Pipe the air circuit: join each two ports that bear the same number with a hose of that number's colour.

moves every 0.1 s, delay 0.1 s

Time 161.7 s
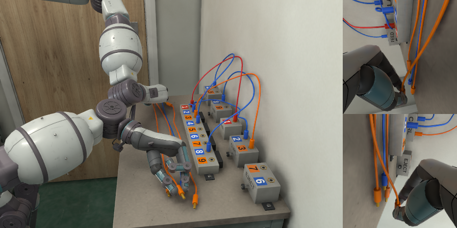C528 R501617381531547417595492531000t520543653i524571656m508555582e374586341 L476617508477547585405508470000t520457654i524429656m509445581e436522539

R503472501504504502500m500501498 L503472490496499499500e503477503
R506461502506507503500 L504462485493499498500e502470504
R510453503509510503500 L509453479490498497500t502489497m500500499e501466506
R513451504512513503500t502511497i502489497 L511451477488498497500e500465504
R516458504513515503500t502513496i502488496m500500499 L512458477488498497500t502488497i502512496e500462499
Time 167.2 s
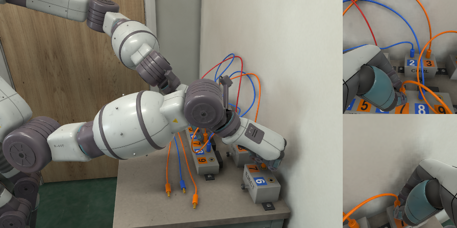C528 R555609394526588541583502444000t521545653i525571656m508556579e411598400 L522614436517588456410495457000t520456654i524430656m509444578e430543544

hold
R501505501t502524491i504476491 L501505499501500501500t504474490i505526490m500500501
R501507501499500501500t502527489i504472488 L501506498501500502500t504470489i505529488e502497496
R501509501t503527489 L502508498502500503500t504470488i506530487
R502510502t503527489i501472488 L502511498
R502513502 L501513498m500500499
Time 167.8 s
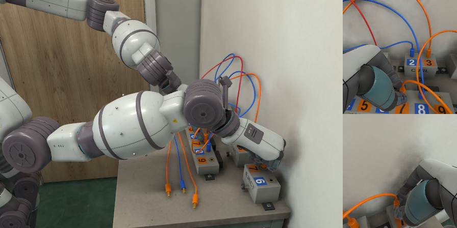C528 R555610394526588540582501443000t520547652i528571656m508556579e410599400 L522614435515589457410494457000t520455654i524430656m509444579e431542542

R503515502 L501515499
R502517501 L501516499
R502517501t506524491i504470487 L502517498
L502513498
hold
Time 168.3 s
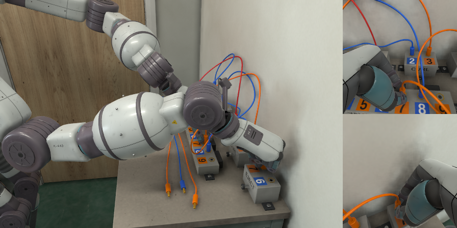C528 R555611394526588540582501443000t519547652i527572656m508556579e410599400 L522616436515589457410494456000t521455653i524430656m509444578e430543542

hold
R503514501499499501500
hold
hold
R502510501 L501509498
R502505501 L501505498
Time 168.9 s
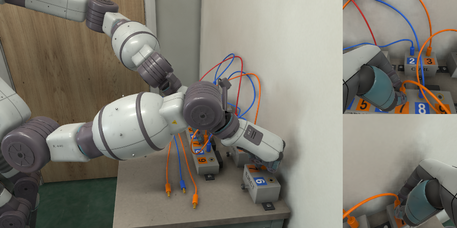C528 R555611394526588540583501444000t519547652i527572656m508556579e410599400 L522616436515589457410494456000t521455653i524430656m509444578e430543542

R502500501500500501500 L501500499
R501496501 L501497499
R501498500 L501499499
R500501500 L500502499e501496497
R500502500 Le500497497
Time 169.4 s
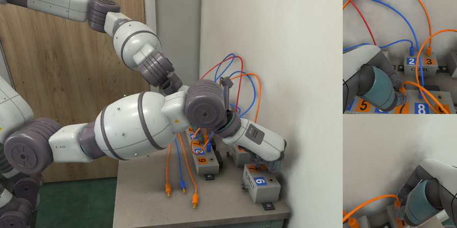C528 R556610394525588540583502444000t517547652i527571656m508556579e411599400 L522615435514590458410494456000t519455653i524430656m509444578e431543542

Rt508525490
hold
hold
Rt506519494i501478491 L500503500t504478492i504523491
Rt502506498i500492497 Lt501492498i501508498
Rt500499500i501500500 Lt500501500i500499500
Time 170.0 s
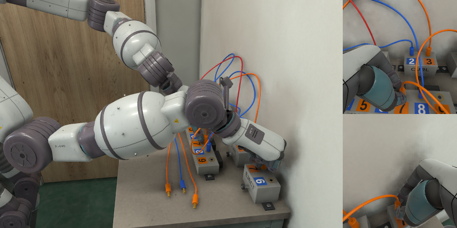C528 R556610394525588540583502444000t516546652i525571656m508556579e411598400 L522615435514589458410494456000t519456653i524430656m509444578e431542542

Ri502500500
Rt501500500i501500500 Li500499500
Rt501500500i500501500 Lt500500499
Rt501498500i500503500 Lt500502500i499498500
Rt502493500i499507499m500499504 Lt501506500i499492499m500502503
Rt504492501i498505499m500498508 Lt502507500i499491499m500501505
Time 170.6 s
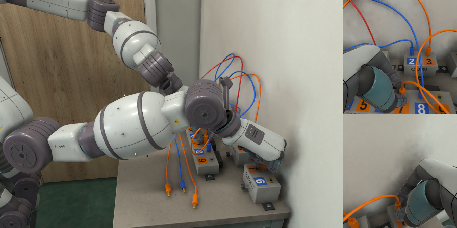C528 R556610394525588540583502444001t517543652i527574656m508556579e411599400 L522615435514589458410494456003t519459653i524427656m509444578e431542542

Rt505492501i498503499m500498509 Lt502503500i500496499m500501510
Rt505494501i498500500m500499509 Lt501499500
Rt502499501i499499500m500500503 Li500503500m500500504
Rt500503500m500500503 Lm500500503
Rm500501503 Lm499500503
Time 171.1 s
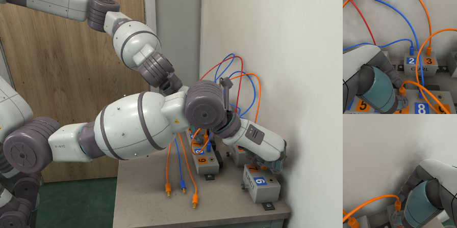C528 R556611394525588540583502444011t523535654i524578655m508554590e411599400 L522616435514589458410494456008t521462654i523422655m509446588e431542542

R499500499t499503500 L500500500
R498496498 L499495502m500500503
R497489496 L498489505m500500502
R493478493t500501500 L495478511
R489469490499499501500 L493468517501500501500e502480523
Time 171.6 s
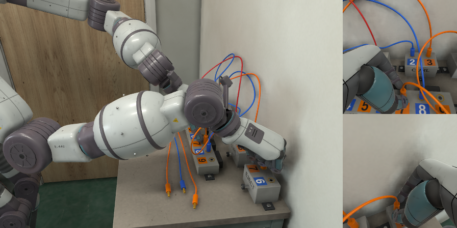C528 R555608393525588540583502444007t522538654i524577655m508555593e411598399 L522613437514590458410494456007t521462654i523423655m509446592e431541545

R484461489497498502500 L490460525504501502500e503471528
R480459489494497504500 L486458531507502503500e502466530
R476461492492496505500 L483461536509502504500e499466531
R473464494490495506500 L482464539510502505500e497466530
R471471498488494507500 L480469541512502506500e496467528
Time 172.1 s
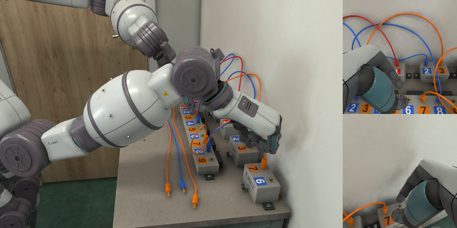C528 R545589388520592532585500447007t522539654i524577655m508555593e412595392 L515594451511593466410495457007t521462654i523423655m508446593e431525560

R470477500487493507500 L478474543514502506500e496467526
R470483502485493508500 L478480543516502507500e496469522
R470487503484492508500 L478486542517503507500e496471517
R472492504483492508500 L480490539518503507500e497474511
R473497505483492507500 L481495536518503507500e498477507
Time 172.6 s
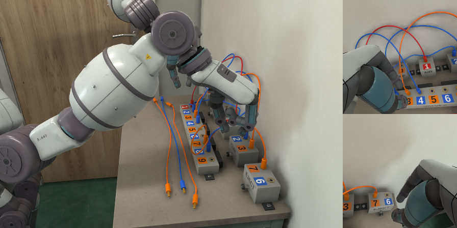C528 R529579387506599509591498458007t522539654i524577655m508555593e410593382 L504583474502599490409498460007t521462654i523423655m508446593e429510571

R475502505483492507500e491496479 L482499533518503507500e499481503
R476505506483491506500 L483502531518503506500e500483500
R478506505482491505500 L484504529519502506500e501485497
R478510506482492505500 L484508528519502506500e502488495
R479511506482492504500 L485510527518503506500e502490493
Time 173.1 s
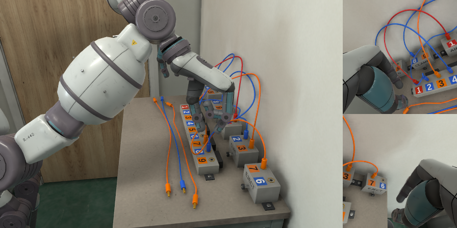C528 R517580389498598479596496472007t522539654i524577655m508555593e404592372 L495583491493598520407501463007t521462654i523423655m508446593e429503572

R480512506483492503500 L486510526518503505500
R479517506483492503500 L486514525518503505500
R480519505482492503500 L485517524518502505500
R480522505482492502500 L486520524518502505500
R480525505482492501500 L486522524518502504500e506502486
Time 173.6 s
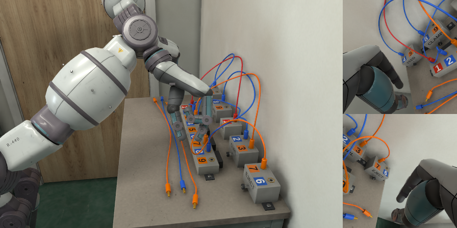C528 R507587391498586449599494487007t522539654i524577655m508555593e396592364 L488589506487586549405504468007t521462654i523423655m508446593e430501569

R479531505483492500500 L486528524519503504500e506505485
R480535504482492500500 L486532523518503504500e507511483
R481542504482493499500 L487539522518503503500e506520482
R483549503483493499500 L488546520517502503500e506527479
R487549503486494499500 L492545514514502502500e506529478
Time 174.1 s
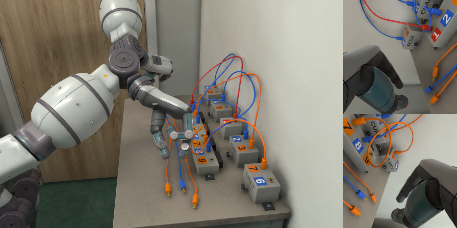C528 R497604392507566425600492502007t522539654i524577655m508555593e384594356 L481605519485566574404507474007t521462654i523423655m508446593e433508560

R492541501490495499500 L495540508510502502500e505527480
R496530501495497499500 L497529504506501501500e502520487
R499518500 L499517502
L500507501
R499504500 L499505500
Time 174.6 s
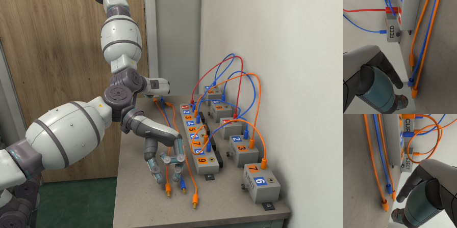C528 R495619392512556418599491509007t522539654i524577655m508555593e379596355 L479619523485555582403509476007t521462654i523423655m508446593e434517554

hold
hold
hold
hold
R499505501497501500500 L500505500503499501500
R499510501494501500500 L499510500505498502500
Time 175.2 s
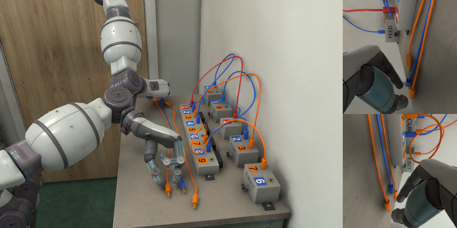C528 R494620392512556418599491509007t522539654i524577655m508555593e379596355 L479620523485555582403508476007t521462654i523423655m508446593e434518554

R499514502492501500500 L499514499507498503500
R501512501493501500500 L501512500507498502500
R500510501495501500500 L501509499
R500508500498500500500 L499508499
R500506500 L499508500
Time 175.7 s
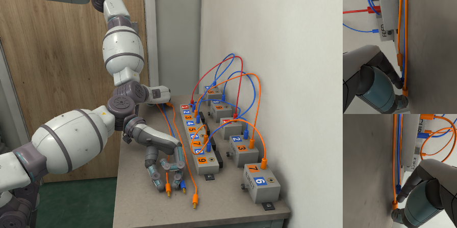C528 R494625392510547412599493508007t522539654i524577655m508555593e380598359 L479624523481547586404508474007t521462654i523423655m508446593e434524547

R500505501 L500509500
Li500499500
L502502500500500501500
R501502500 Lt503499500
Lt504499500
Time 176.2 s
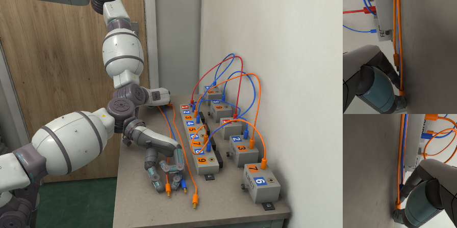C528 R494626392511546412599492508006t520539653i524577655m508555593e380598359 L479626523480546586404508474007t519462653i524424655m508446593e434525547

Rt503499500 Li500499500
Rt502504500i500496500 Lt503495500i501503500
R502504500t502505500i501494500 L502503501t503494500i501505500
L503503501t502493500
R502504500t502506500i501493500 Lt502493500i501506500
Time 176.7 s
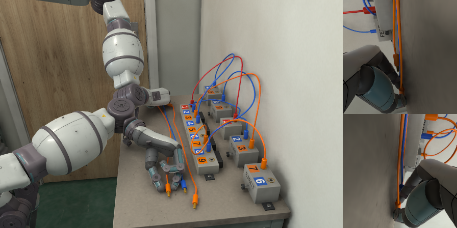C528 R494626392511546412599492508002t520542653i524574656m508555593e380599359 L479626523480546587404508474001t520458654i524426655m508446593e434525547

R502504500t501506500i501492500 Lt502496500i501506500
R502504499t501501499 Lt502495499i501505499
R502502499t502505498i501493497m500500499 L501501501t502489497i502511497m500500497
R501498499t503510496i502489495m500499496 L501497501t503484495i503516495m500501496e501493502
R501492500t503515496i502486494 L501491500e502489502
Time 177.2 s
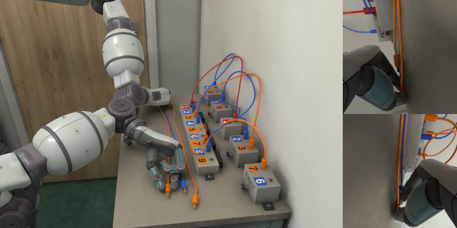C528 R495626392511546412599492508000t520543653i524571656m508555592e380599359 L479626523481546586404508474000t520455654i524428656m508446590e434525547

R500485501t502513496m500500496 L502485498m500500496
R500480503t501509497i501491497m500500496e507494498 L501480497t502489497i501512496m500500496
R499479504t501506498i501494498m500500496 L501480497t502492498i501508497m500500496
R500484503m500500496 L501484498m500500496
Rm500500496
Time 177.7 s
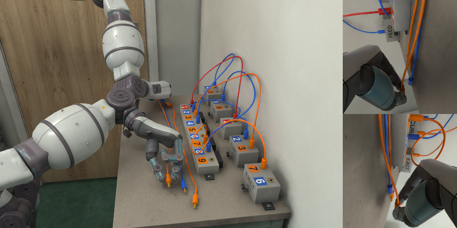C528 R495617394511547412599492508000t521543653i524571655m508554585e382597358 L480617522481547586404508474000t520455654i524428656m508446584e435518548

R500500500t501507499 Lm500499497
hold
L500500500
hold
Ri501493498m500501499 Lt502491498i501510498
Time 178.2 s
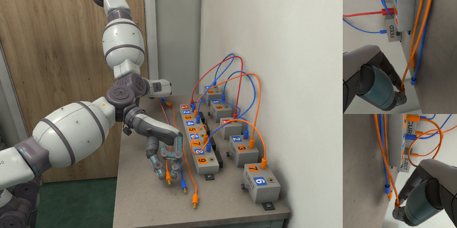C528 R495617394511547412599492508000t521543654i524571655m509554582e383597358 L480617522480547586404508474000t520455654i525428656m508445582e435518548

R500496500t501508498i501492498m500501498 L500496499499500500500t502490497i501510497m500499499
R500490501502501500500 L500490498498499500500i501511497
R501476502504501500500m500501498 L502476496496498499500m500499498
R502465503506502501500 L505465493494497498500t503490497e500476509
R504454503509503501500 L510454490491495497500e499469511
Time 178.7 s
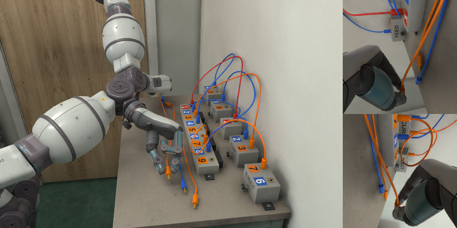C528 R495609395509551414600492506000t521543654i524571656m509556580e385596358 L481608520479551583404508472000t519455654i524428656m508444580e435512551

R507449504512505502500t501510497i502490497m500500499 L515450488489493497500t503489497e498470512
R509450504514506502500t501511496i502489496 L520451488486491496500t503487497i502512496e496475514
R512455505515507502500t501513496i502487496 L523456488485490495500t503486496i502514495m500500499e496480513
R512464505516507501500t501514495i502486495 L524464490484490495500i502513496e496487512
R512471504517507500500t502516495i503485495 L524472491484490494500t503490497i502510497e497493511
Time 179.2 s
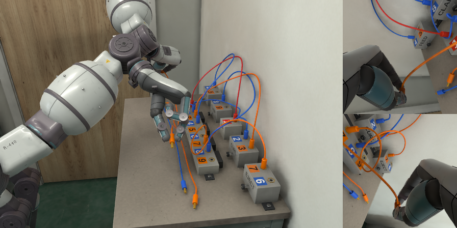C528 R499587397500570429600495495000t520544653i524571655m509556579e396594366 L490586513473571565410506456000t520455654i524428656m508444579e433501557

R512476503517507500500t502517495i503484494 L524477492484490492500e497496510
R511479503517507500500t502512497i502488496m500500499 L523480492485491492500
R512483503518506499500t502511497i501489496 L523483493485492491500
R511486503518506498500t501508498i500493498 L523487493484492490500t502489497i501511497
R511489502518505498500 L523490494484492490500t502488497i501512496
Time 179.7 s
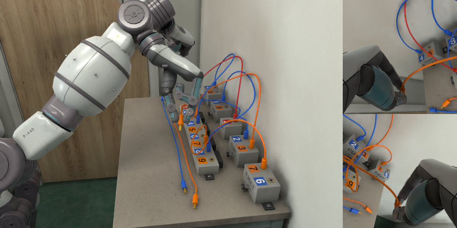C528 R505577400495589455598497483000t520544653i524571655m509556578e404594377 L502577507476589539419504441000t520455654i524428656m508444579e432500562

R511490502518505498500i501492498 L523491493484494489500t503486496i502514495
R512493502518504497500 L523493493485495488500t503485496i502516495e496503513
R512496501518503497500 L523495493485495488500t504483495i503517495e496505513
R511499502519503497500 L524498493484495488500i503516495e496508513
R512500502519503497500 L525499492484496487500i503517494
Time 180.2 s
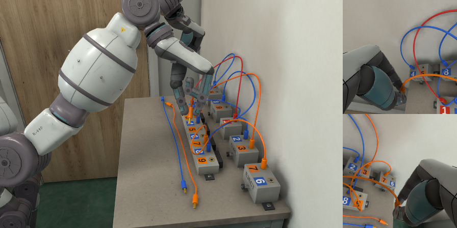C528 R510575402497599486597500476000t520544653i524571656m509556578e407597387 L514574502491599511426501433000t519455654i524428656m508444579e430503568

R512504502519502497500e497507516 L525503492485497486500t504482494i503518493
R513506503519501496500e495508516 L526506491485498486500
R513511503519501496500 L528510490485499486500
R514517504519501496500m500500501 L530515489484500487500
R515526504519500496500t502510497i502489497 L533523488484501486500
